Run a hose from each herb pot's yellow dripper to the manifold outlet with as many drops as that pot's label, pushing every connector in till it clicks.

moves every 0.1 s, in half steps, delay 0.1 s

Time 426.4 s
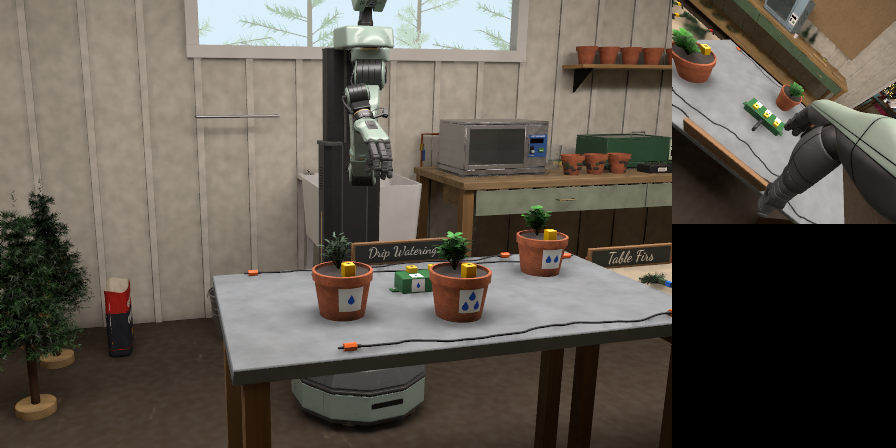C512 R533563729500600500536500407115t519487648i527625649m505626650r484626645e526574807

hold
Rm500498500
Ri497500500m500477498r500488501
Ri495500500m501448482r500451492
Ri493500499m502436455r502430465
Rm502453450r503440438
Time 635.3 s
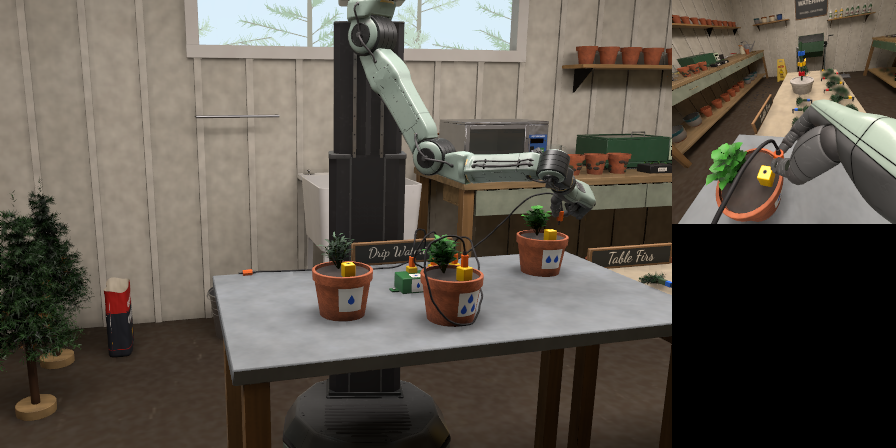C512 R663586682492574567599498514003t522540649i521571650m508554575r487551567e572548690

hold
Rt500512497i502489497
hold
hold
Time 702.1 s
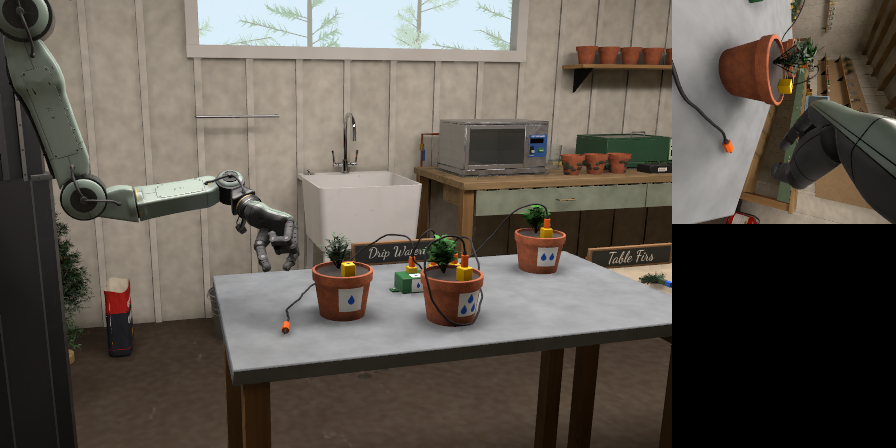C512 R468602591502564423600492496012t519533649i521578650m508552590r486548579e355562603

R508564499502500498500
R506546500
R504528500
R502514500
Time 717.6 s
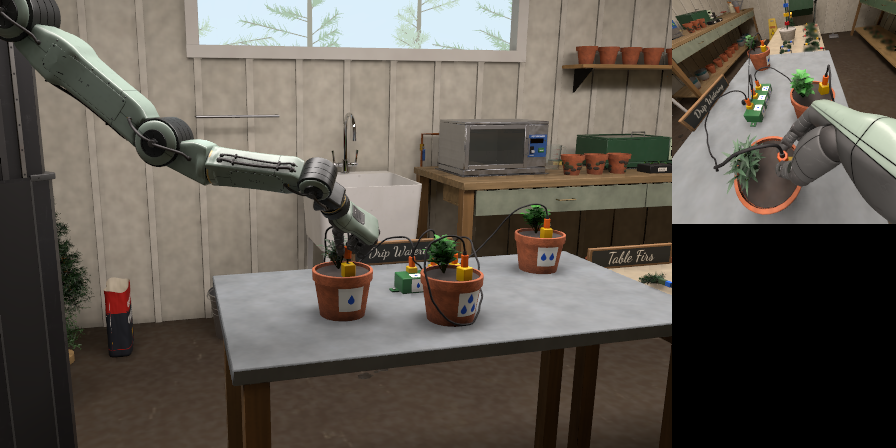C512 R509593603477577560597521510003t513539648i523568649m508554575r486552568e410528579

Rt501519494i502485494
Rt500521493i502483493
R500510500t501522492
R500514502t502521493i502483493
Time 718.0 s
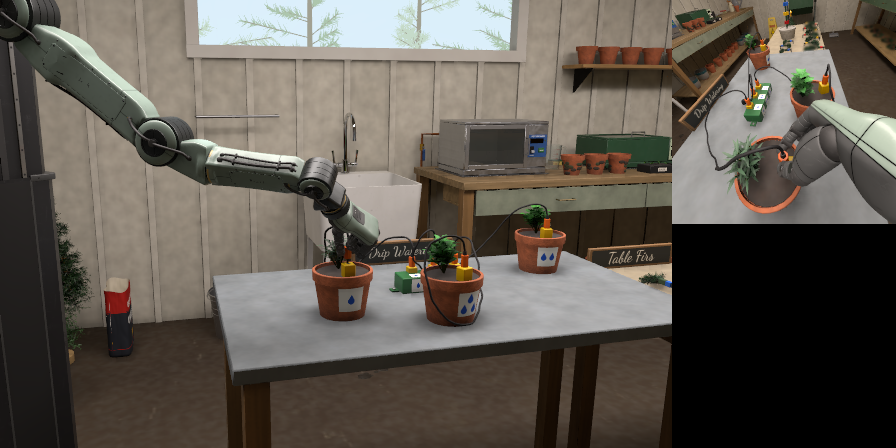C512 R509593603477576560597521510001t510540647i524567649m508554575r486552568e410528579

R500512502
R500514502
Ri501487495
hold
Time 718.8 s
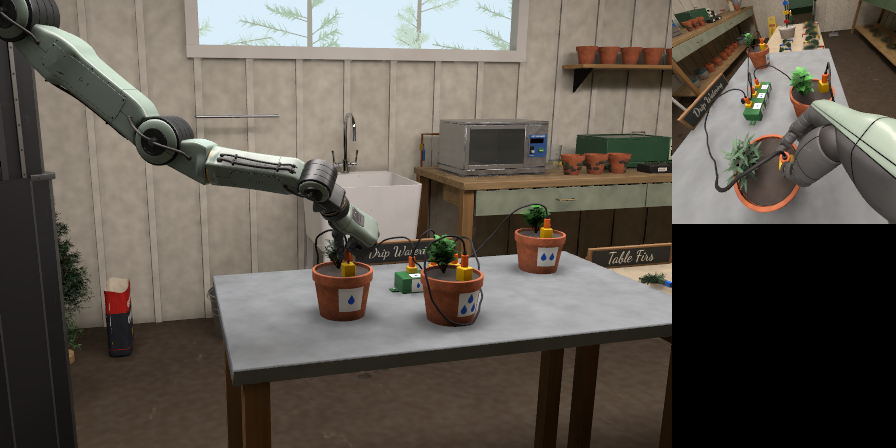C512 R509594603477577560597522510000t506541646i525563648m508554575r486552568e411527579

hold
R498514502t511522494
hold
hold
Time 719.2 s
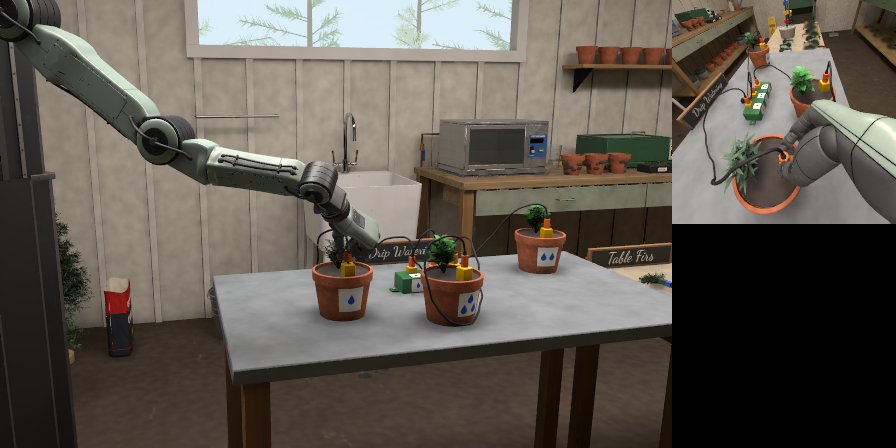C512 R509595603477577560597521510001t509539647i523565648m508554575r486552568e411527579

R498506502t509522494i502485494
R498502502
hold
R498502500
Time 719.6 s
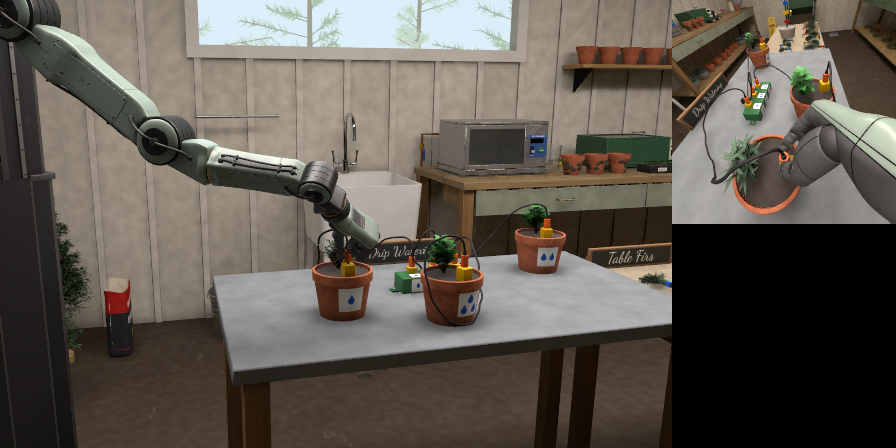C512 R509595603477577560597521510001t508539647i523565648m508554575r486552568e411527579

Rt508522494
hold
Rt506517495i502487495
R498502500t503506498i501495498
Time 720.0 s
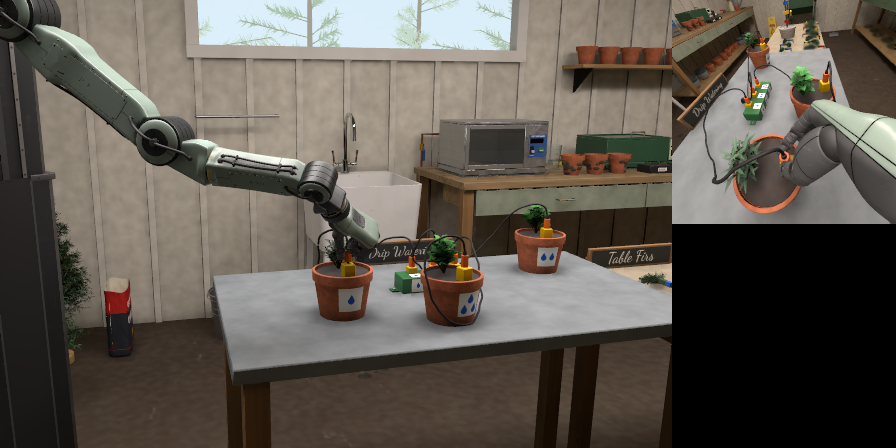C512 R509595603477577560597521510001t508540647i523565648m508554575r486552568e411528579

R496502500t501500500i500501500
R494500500t501499500
hold
R496500500t501499500i499500500
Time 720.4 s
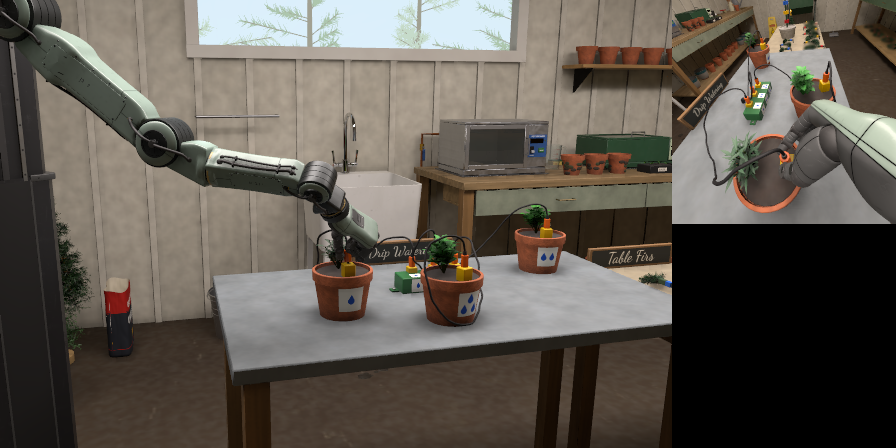C512 R509595603477577560597521510002t507539647i523567649m508554575r486552568e410529579

Rt500497500i499501500
R498500500t503494501i499506500m500500502r500499502
Rt506494501i498511500m500499506r500497507
Rt509497501i498513500m500497507r500497508
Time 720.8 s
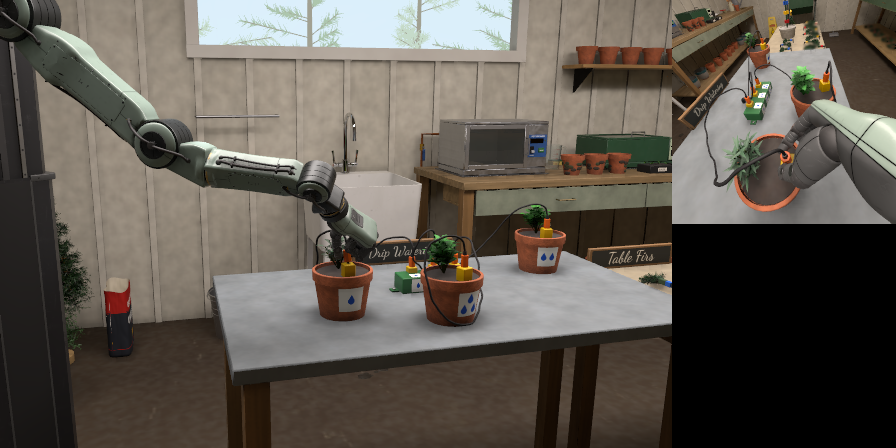C512 R508594603477577560597521510007t508536647i522569649m508554576r486552568e410529579

Rt507499501i498508501m500499508r500498508
Rt505500500i500502501r500499505
Rm499501505r500500504
R500498500496500498500t502500500i500498500r500500502
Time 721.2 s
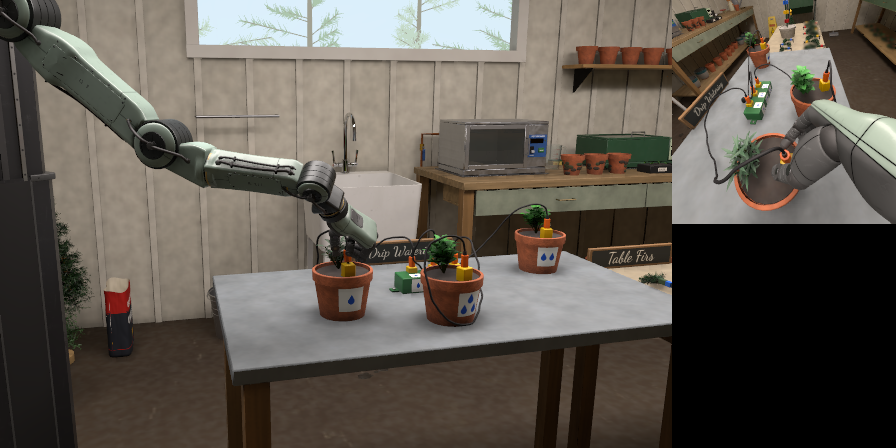C512 R508595603477576560597522510015t517532649i520582650m508552585r487548578e409529579

R500494500490500495500m500500503
R498492500483498491500m500500502
R500488502477498486500m500500502
R498486502473496486500
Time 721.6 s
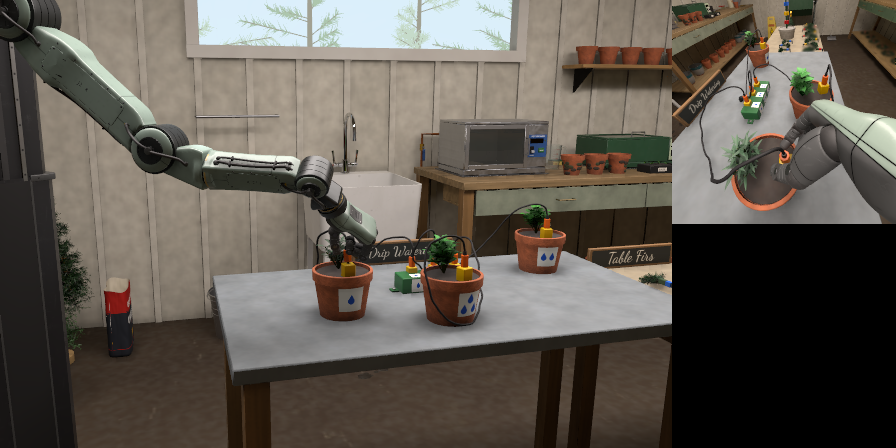C512 R508594603479582554598518509014t519532649i520580650m508552588r486548579e406533581

R498486504471496484500
R500486502469498484500
R498486502469496484500t500501500i500499500
R498486502471496486500t500503500i500497500
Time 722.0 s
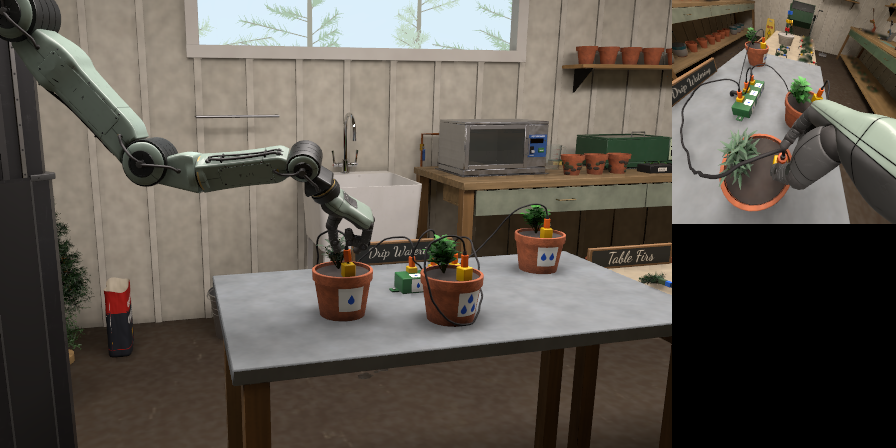C512 R508591602489593535599508508014t519532649i520580650m508552589r486548579e399540587

R498490504473498486500t501509498i501491498m500500498r500500498
R500492502477498488500t500501500i500499500m500501500r500500501
R498494502483498491500m500500501r500500501
R500494500488498495500
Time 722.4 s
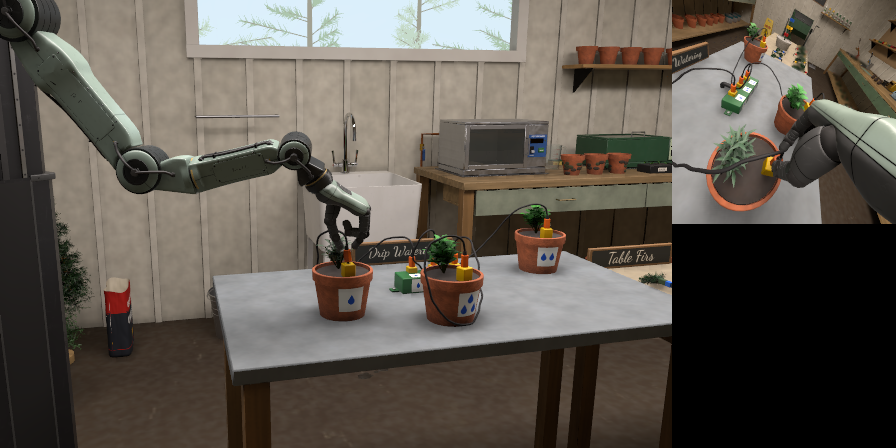C512 R508589602499599515600500510006t520538648i521574649m508552588r486548579e394545591

R500498500494498498500
Rt500499500
hold
hold
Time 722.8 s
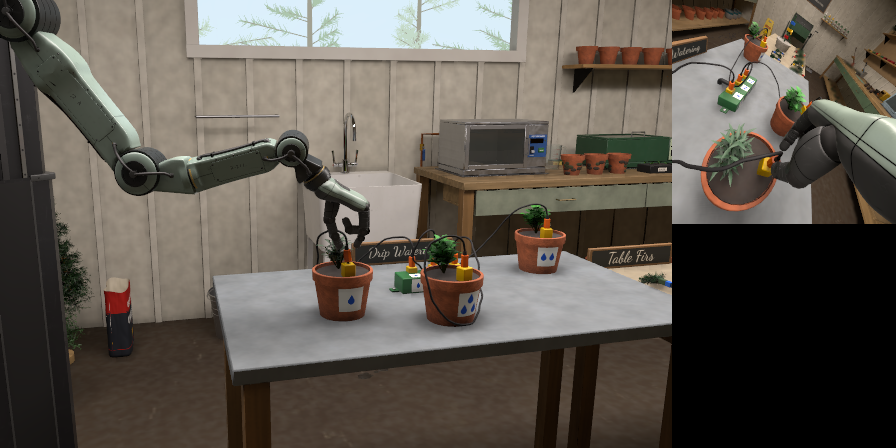C512 R508588602502600509599497511011t519534648i520578650m508552590r486548580e393546593

R500502500t500503500i500497500
Rm500500499r500500499
R500502500t501508498i501493498m500500497r500500497
R500502500t500501500i500498500m500501500r500499500
Rt500503501i500497501m500500501r500500501
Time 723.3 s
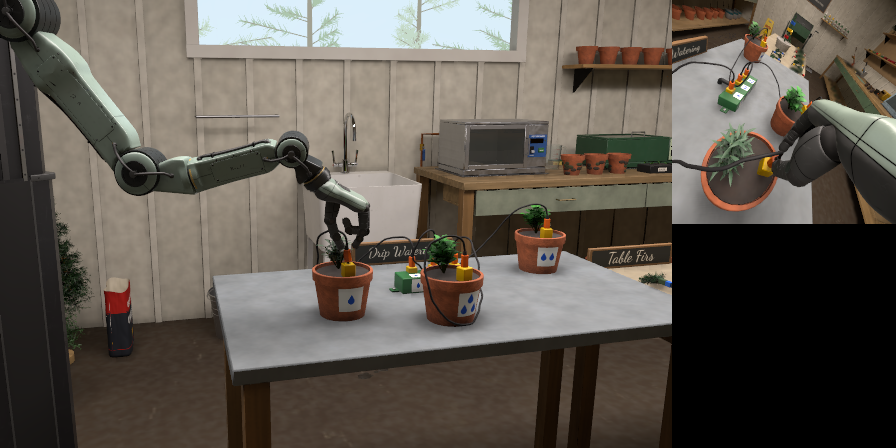C512 R509589602502600509599497511004t520539648i521573649m508552588r486549578e393546593

R500502500t499500501i500499501
Rt500503500i501495500
Ri500497499
Rt501506498i501494498m500500498r500500499
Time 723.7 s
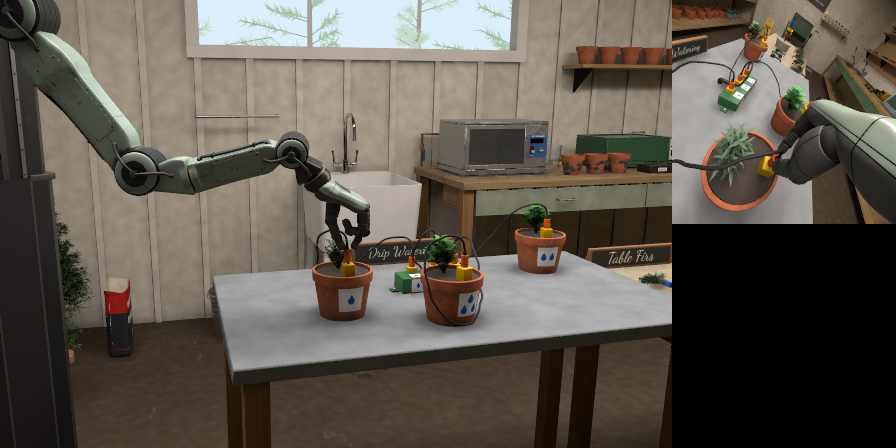C512 R509589602502600509599497511001t520540649i522570650m508552590r486548580e393546593

Rt501511497i502489497m500499496r500500496
Rt501514496i502487496
Rt501510497i502491497m500500496r500500496
Rt501511497i502491497m500500496r500500497
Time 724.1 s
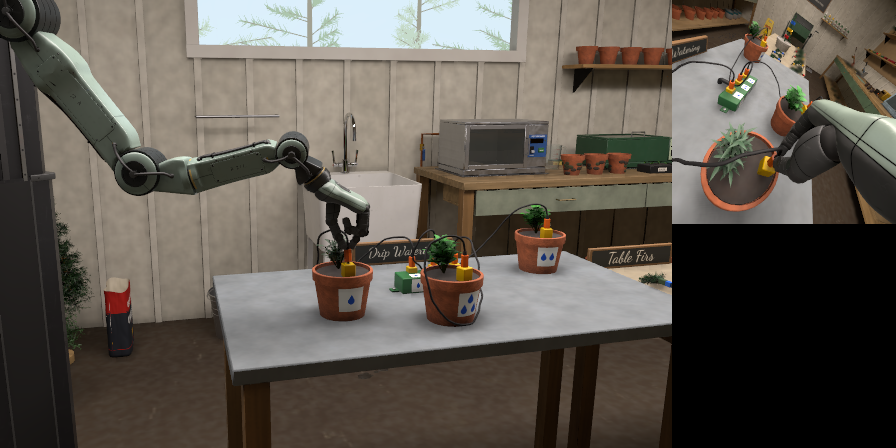C512 R509589602502600509599497511000t520544648i522565649m508551586r486548576e393546593

R498502500i502490496m500500496r500500497
R498506500t501512496m500500496r500501497
R500510500i501489496m500500496r500501497
R500514500t500513496i501488496m500500496r500501497
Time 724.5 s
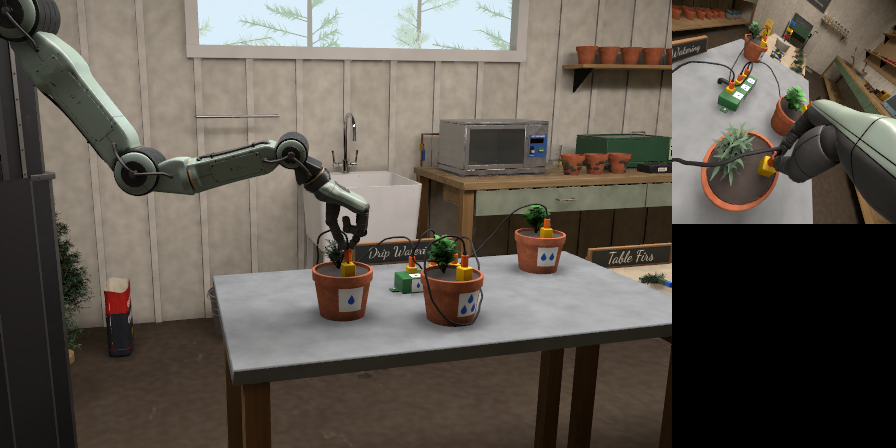C512 R508589602502600509599497511000t520545648i523566649m508552581r486549572e393546593

R500518500m500500497r500501497
R500524500m500501497r500501497
R498530500
R498534500t501511496i502489496m500502499r500501498
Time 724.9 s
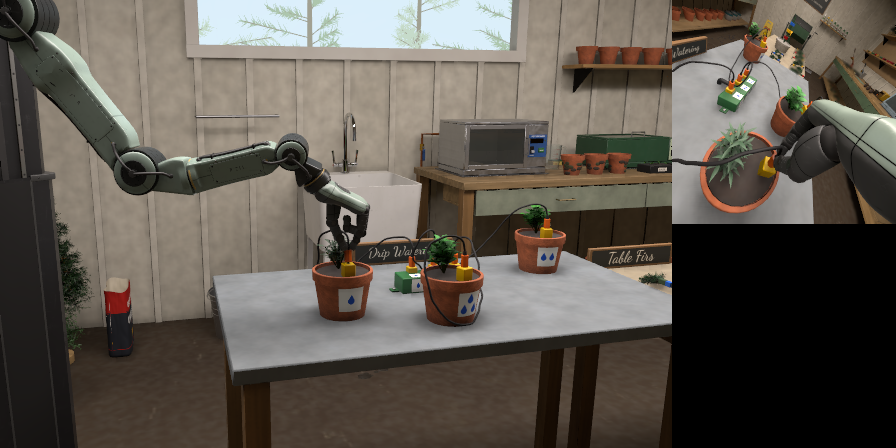C512 R509590602503599510599496511000t520545648i522565649m508553577r486550569e393545593

R496538500
R496538500t501510497i501490497m500501499
Rt502511497i502489496
R496536500t501512497i502488496
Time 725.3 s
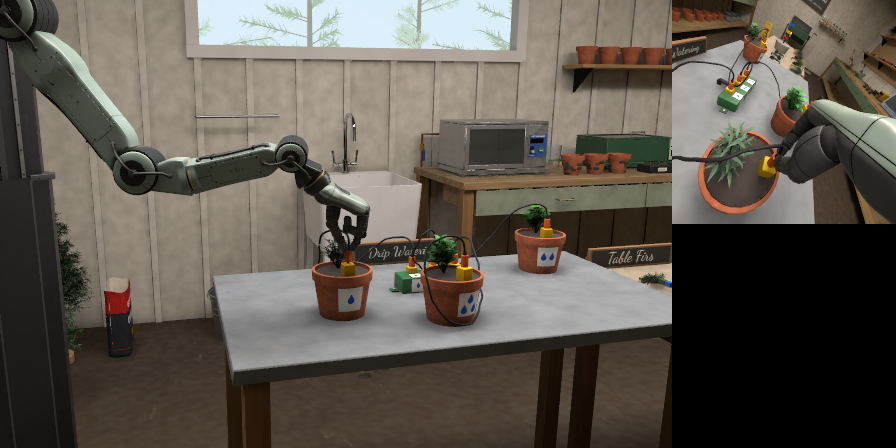C512 R509590602504599510599495511000t520545647i522566649m508554576r486551567e393545593

hold
hold
R496518500t501510497i502489496m500500501r500500501
R498500500t501505499i501496498m500498504r500498505
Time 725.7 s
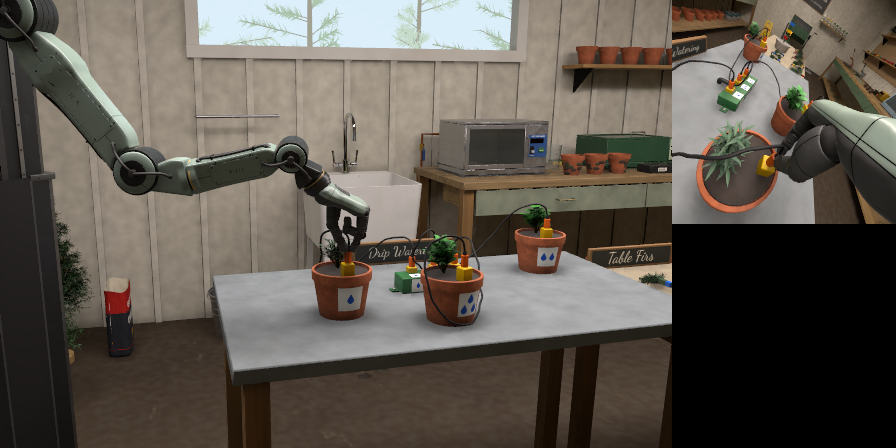C512 R509591602503599510599496511000t519546647i522566650m508554575r486551567e393546593

R500490500t500495501i499506500m500500507r500498510
R498486500t500496501i499505501m500499508r500499509
R498484500t500493501i498508501r500499507
R498490500t500491500i499508500m500500503r500499504
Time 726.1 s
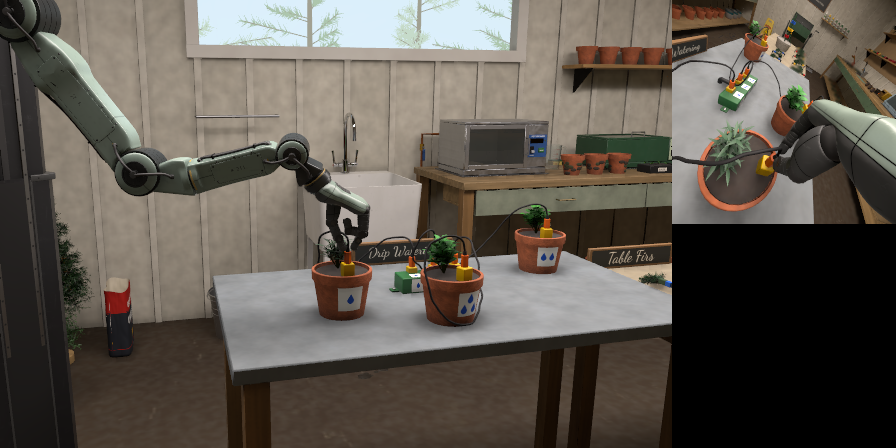C512 R509589602502600509599497511001t519542648i521571650m508553583r486549577e393546593

Rt500493500i499506500m500500503
hold
Rt500499500m500500503
hold
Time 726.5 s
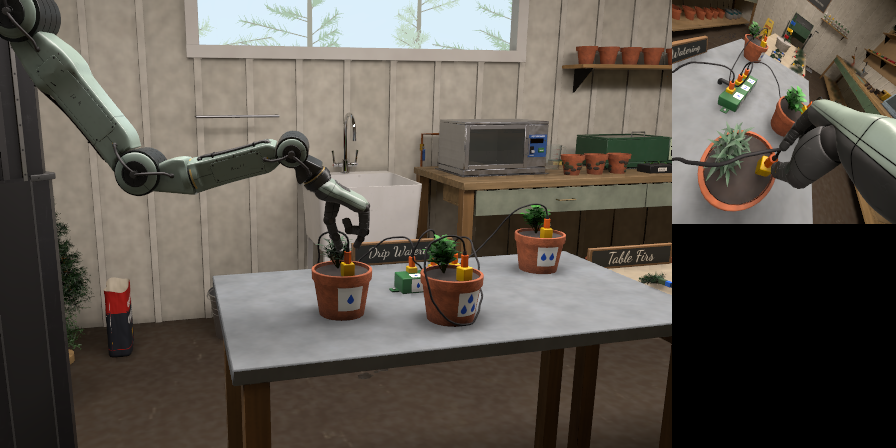C512 R509589602502600509599497511011t519534649i520577650m508553587r487548580e393546593

Rm500500502
hold
R502498494t500497500i499503500
R503496482
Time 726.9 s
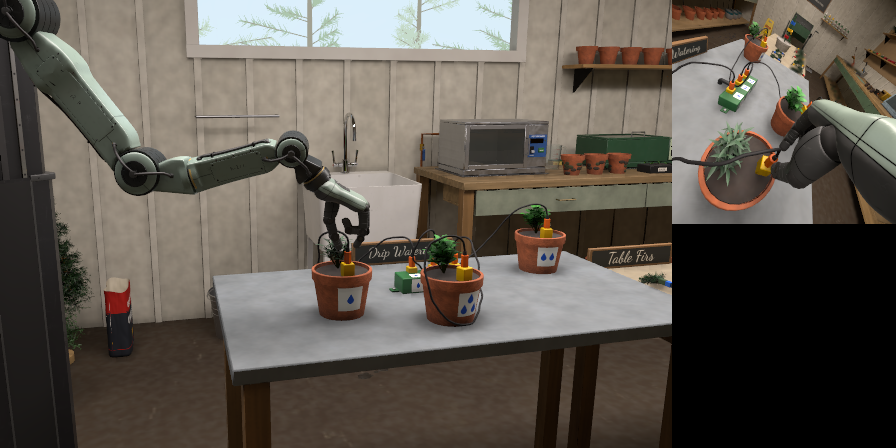C512 R508589602502600509599497511011t519534649i520578650m508553589r486548580e393546593

R506490468i500503500
R507482456t500496500i499504500
R508468444t501498500i500502500
R511450439t500495500i499505500
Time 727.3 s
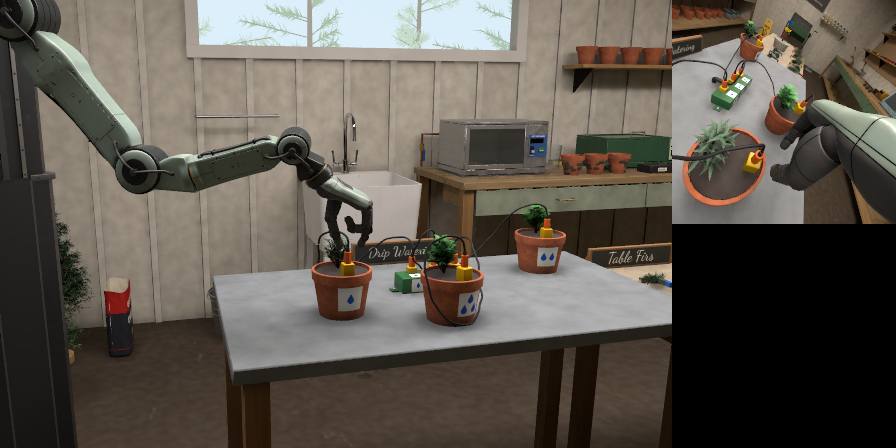C512 R510586594502600509599497511018t519530649i520582650m508553589r486548580e395544590

R512434441t500498500i500502500
R510424449t500496500i500505500
R507422458t500499500i500501500
R507426466t500496500i499504499
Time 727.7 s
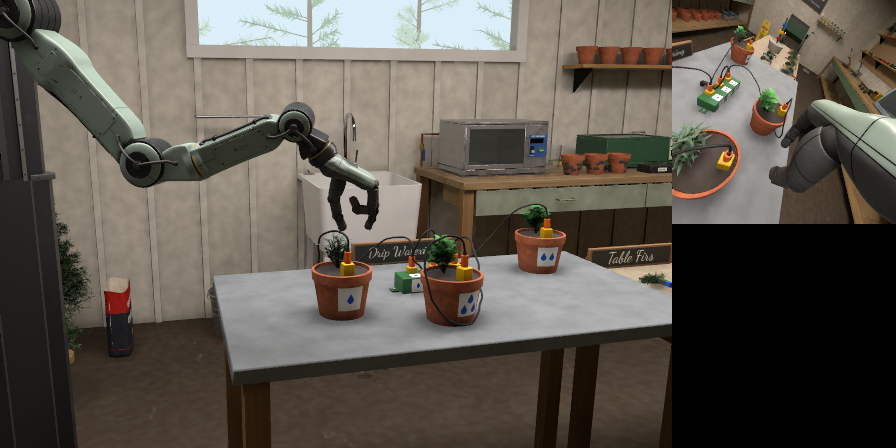C512 R512571582502600509599497511023t519527649i520586650m508553589r486548580e400540584

R504440476t500498500i499501499
R503452482t500495500i500505500
R501470490t500493500i500507500
R502482494t500493500i500507500
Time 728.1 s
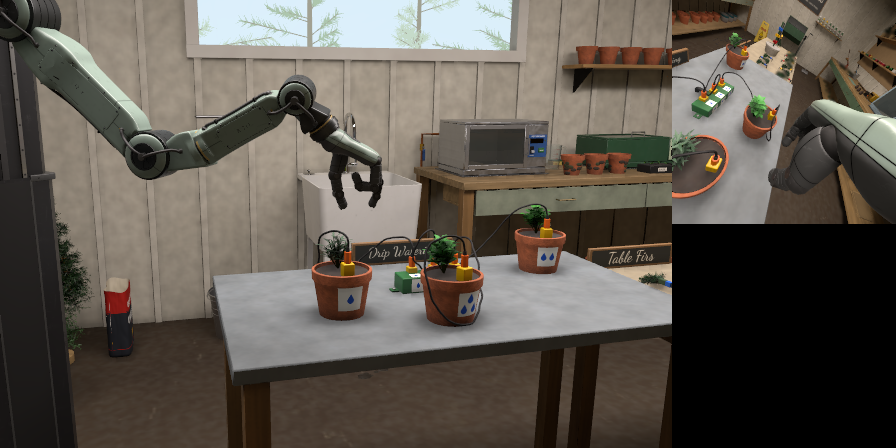C512 R513558577502600509599497511029t519523649i519590650m508553589r486548580e404535580

R500494498
R500498500
hold
hold
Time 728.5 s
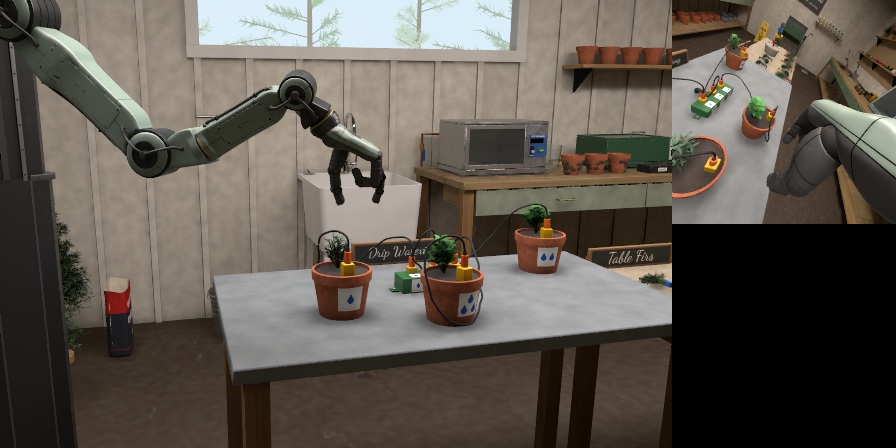C512 R513557576502600509599497511037t519517648i519595650m508553589r486548580e405534580

hold
hold
hold
hold
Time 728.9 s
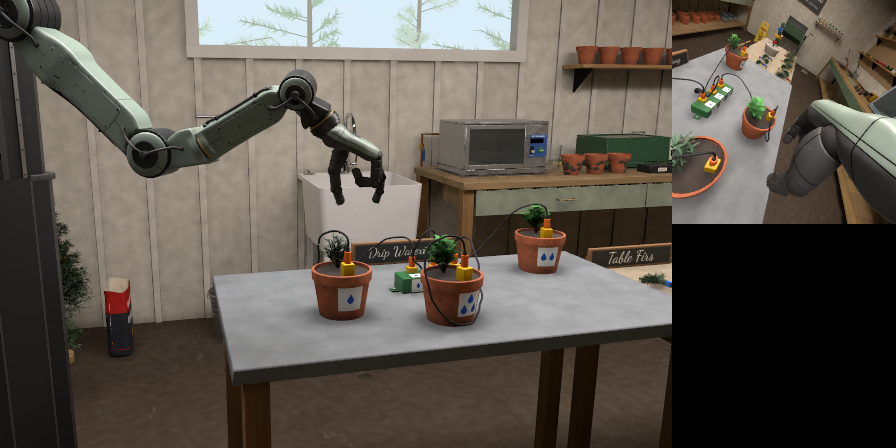C512 R513557576502600509599497511037t519517648i519595650m508553589r486548580e405534580

hold
hold
hold
hold
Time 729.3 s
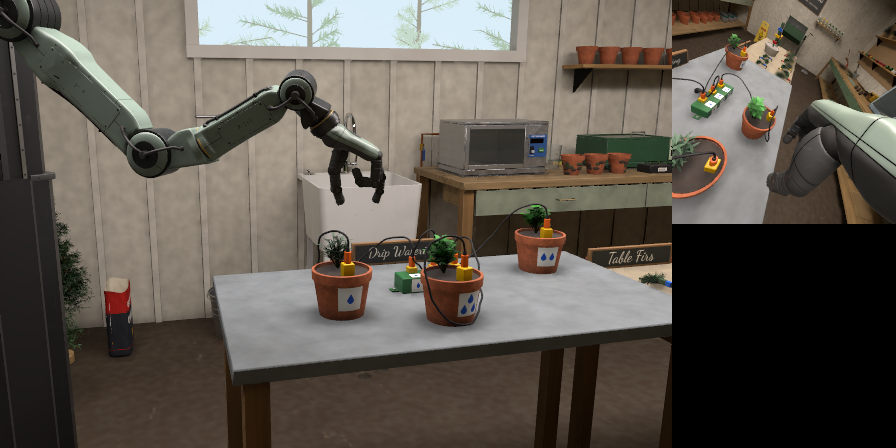C512 R513557576502600509599497511037t519517648i519595650m508553589r486548580e405534580

done
